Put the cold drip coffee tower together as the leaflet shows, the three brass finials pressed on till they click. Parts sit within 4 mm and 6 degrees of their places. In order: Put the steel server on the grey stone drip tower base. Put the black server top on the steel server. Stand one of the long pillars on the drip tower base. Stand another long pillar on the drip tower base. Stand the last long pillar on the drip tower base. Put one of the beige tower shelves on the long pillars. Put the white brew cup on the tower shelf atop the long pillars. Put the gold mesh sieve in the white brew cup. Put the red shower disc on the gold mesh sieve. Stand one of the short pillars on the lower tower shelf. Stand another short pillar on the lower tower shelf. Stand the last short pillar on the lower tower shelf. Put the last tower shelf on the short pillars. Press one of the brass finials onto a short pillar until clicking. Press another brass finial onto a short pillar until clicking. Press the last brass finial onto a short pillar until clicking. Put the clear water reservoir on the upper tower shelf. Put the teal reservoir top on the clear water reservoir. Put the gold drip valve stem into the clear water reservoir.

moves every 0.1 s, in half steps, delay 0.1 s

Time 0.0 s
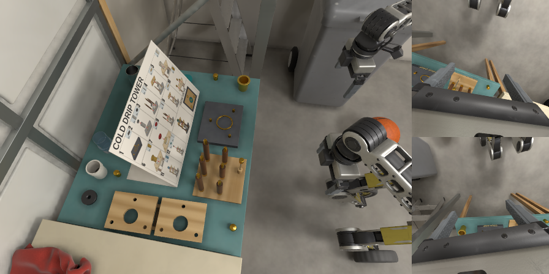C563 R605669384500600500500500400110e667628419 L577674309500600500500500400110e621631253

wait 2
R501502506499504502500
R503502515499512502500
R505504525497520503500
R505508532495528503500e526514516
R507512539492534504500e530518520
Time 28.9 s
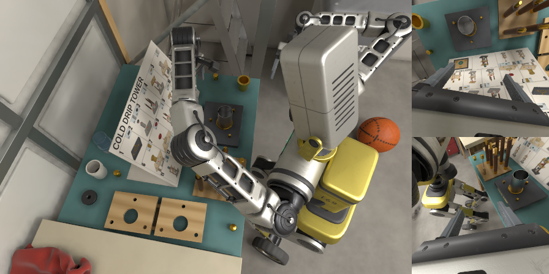C563 R565693404470561427408501538076e650653423 L482674381500600500447500415110e489631311

hold
R500496500 L500496500
R500482500e500482500 L500482500e500482500
R500466500e500464500 L500466500e500464500
R500454500e500456500 L500454500e500456500
R500452500e500458500 L500452500e502458501
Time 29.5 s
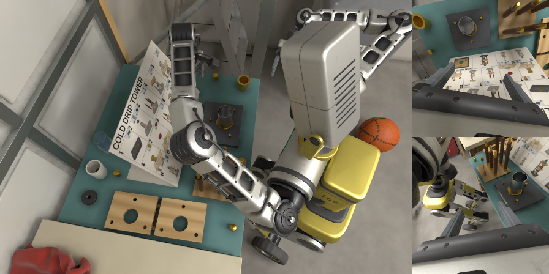C563 R565688404470561427408501538076e650650423 L482669382500600500447500415110e490627311

R500456500e500460500 L500456500e502458501
R500468500e500460500 L500466500e498462499
R500484500e499474502 L500484500e496476499
hold
hold
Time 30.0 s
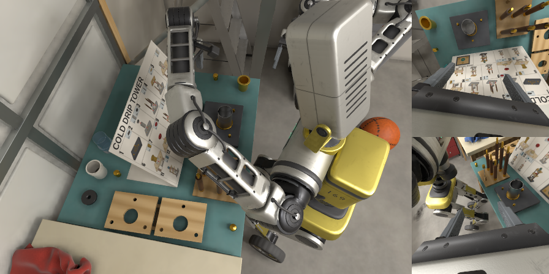C563 R565679404470561427408501538076e650639423 L482660382500600500447500415110e489617311

hold
hold
L485500490502498501500
L467502478502496504474
L441504462505494507500
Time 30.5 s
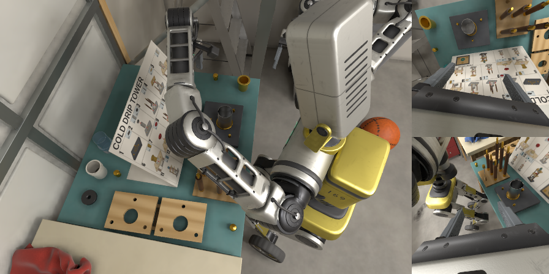C563 R565679404470561427408501538076e650640423 L481660381500600500447500415110e489617310

L421502451507492511500
L409500444507490514500
L404496440507488516500e482496436
L403494439509486518500
L401492437509484520500
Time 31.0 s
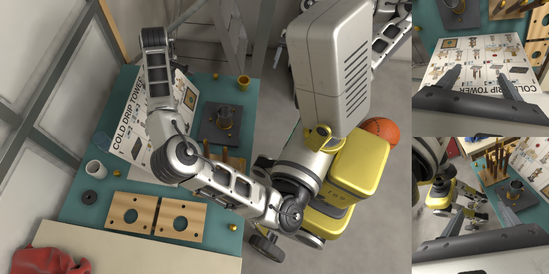C563 R565679404470561427408501538076e650639423 L460660368489599506455500411084e482618295

L401494437508484519500
L403498439508484519500
L404508437506486518500e491510451
L407518434505488517500
L410530437504490514500
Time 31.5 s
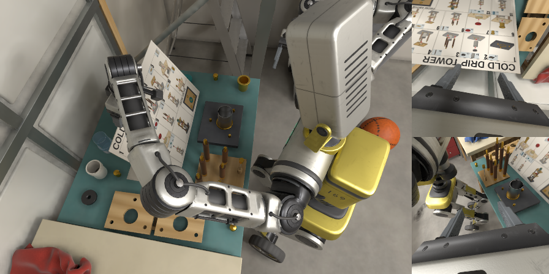C563 R565679404470561427408501538076e650639423 L433660350471595510468500405084e478620280

L414540438502492510500
L419550439501494508500
L423556439502496507500
L426562442502496504500
L429566442500496503500e487534484
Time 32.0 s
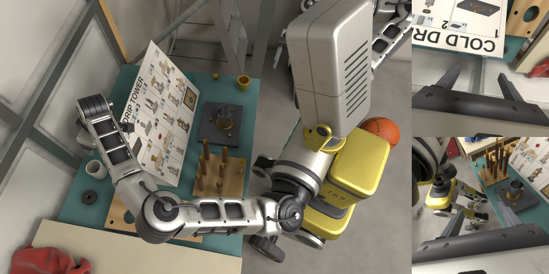C563 R565679404470561427408501538076e650639423 L410671333461592510474500403084e474629270

L433572446500498503500
L437574448
L438580449500498503500
L443584453501498506500
L450590457501496506500
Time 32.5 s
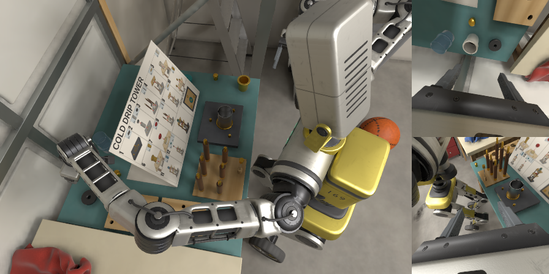C563 R565679404470561427408501538076e650639423 L391691318459591510477500403084e470640267

L454594462501496506500
L462596471502496507500
L472594480501494508500
L483580486501494508500
L491562495
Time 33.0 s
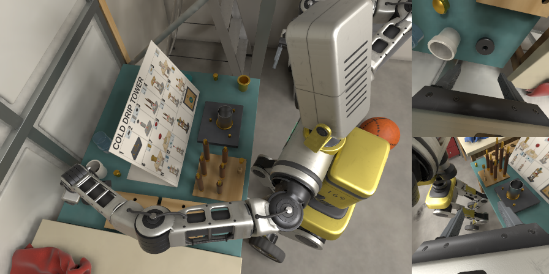C563 R565679404470561427408501538076e650639423 L380717309454588509481500402084e467654269

L497542497502498504500
L500528500
L500518500
L499512502
L500506500
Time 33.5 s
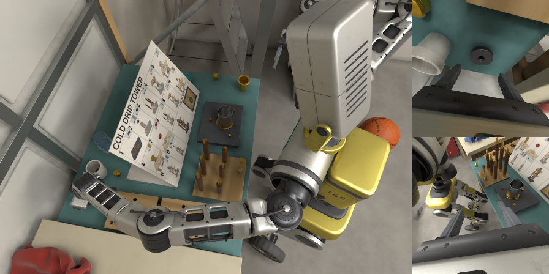C563 R565679404470561427408501538076e650640423 L379729308451587509483500402084e466660270

hold
hold
hold
L500518503
L502536504e497512513
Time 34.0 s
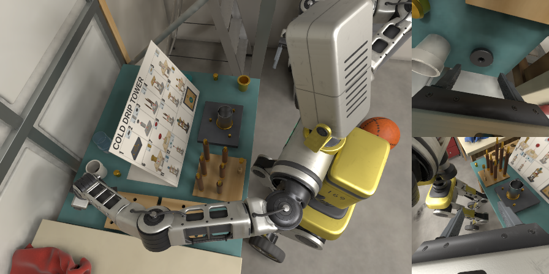C563 R565679404470561427408501538076e650640423 L379730308451587509483500402084e466660270

L502542504
L499534502
L500522500
hold
hold
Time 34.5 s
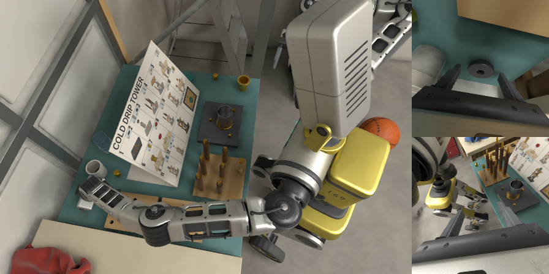C563 R565679404470561427408501538076e650639423 L379738308451587509483500402084e466665273

L500500500500500500460
L500500500500500500460
L500500500500500500460
L500500500500500500490
L500500500500500500490
L500500500500500500490
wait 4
L500486500
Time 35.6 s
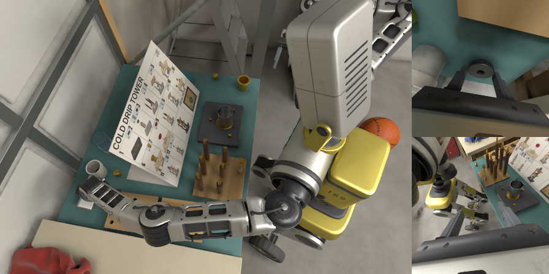C563 R565679404470561427408501538076e650639423 L379738308451587509482500402057e466665273

L503470500
L514458499
L528450497500504500500e506468451
L553440495500506500500
L576434492500506500500e525458412
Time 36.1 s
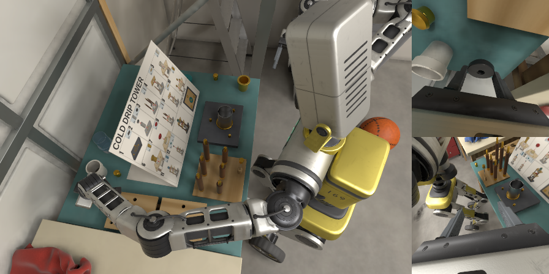C563 R565679404470561427408501538076e650640423 L383728308451587510481500402057e467659266

L590434491500506500500e532468410
L594440492500506497500
L597444492500506497500
L600448491
L600450494500504500500
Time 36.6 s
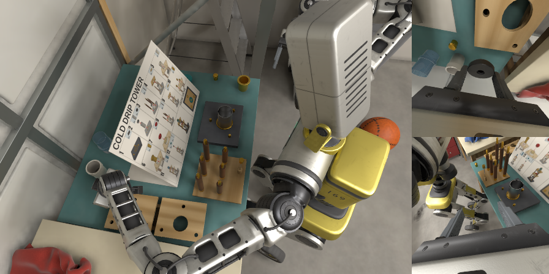C563 R565679404470561427408501538076e650640423 L408711306451586512475500403057e476650243

L601450500498506499500
L602450508500508497500
L603454517500506497500
L600456530500506497500
L594460543498508499500e495472512
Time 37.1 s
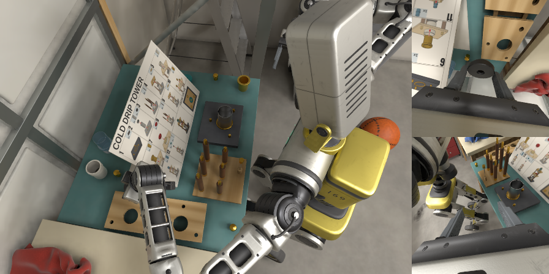C563 R565679404470561427408501538076e650640423 L436698308452586515470500405057e484651231

L588466559498508499500e482458534
L583472573498508499500e472450557
L572478585500508497500e468444574
L563484593501508498500e469444588
L562492598501510498500e473448597
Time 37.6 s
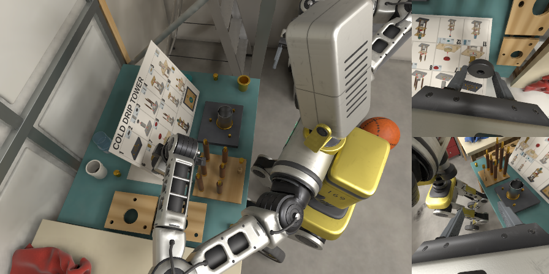C563 R565679404470561427408501538076e650640423 L458689327453587518464500407057e479640242

L564496596500512500500
L566498593500514500500
L570504591501516498500
L573510588501518498500e500476601
L574514586500520500500
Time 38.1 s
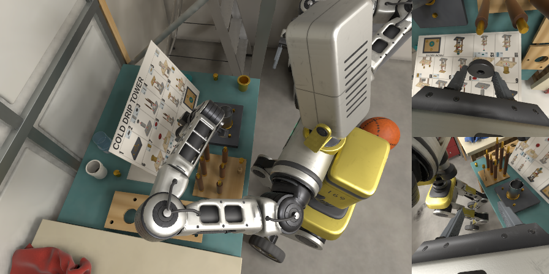C563 R565679404470561427408501538076e650640423 L476689352456587523452500412057e474628271

L578516585500522500500
L579520583501524498500
L579524580503524500500
L577528576502524501500e526506591
L572530570500524500500e528508582
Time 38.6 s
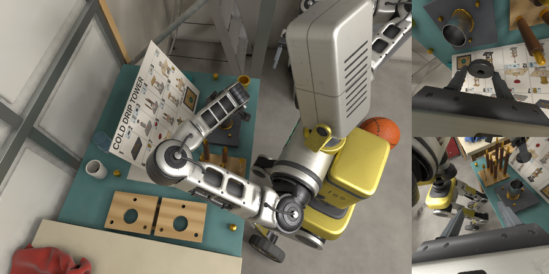C563 R565679404470561427408501538076e650639423 L498695375462587532435500424057e477627299

L563530559501522498500
L544530541501518498500
L527528524500512500500
L512524510500506500500
L503520503
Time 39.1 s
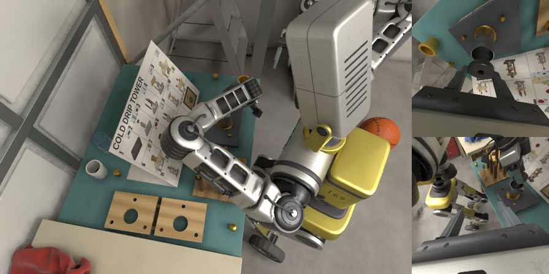C563 R565679404470561427408501538076e650639423 L511703387468587538424500435057e483630315

L498516499
L498512499
hold
hold
hold
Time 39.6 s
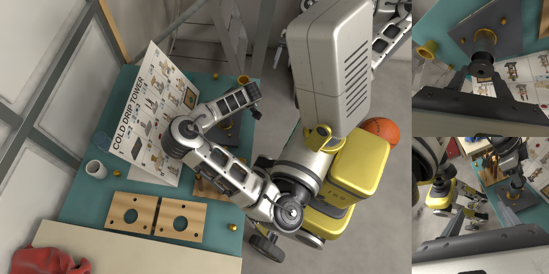C563 R565679404470561427408501538076e650639423 L511706387468587538424500436057e483632317

L500502500
L500504497
L501508496502500501500
L501510498
L500510500
L500510500
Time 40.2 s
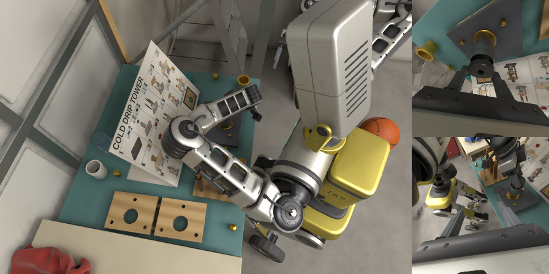C563 R565679404470561427408501538076e650639423 L511708386467586538424500435057e482633317

L500512500
L500512500
L500510500
L500510500
L500510500
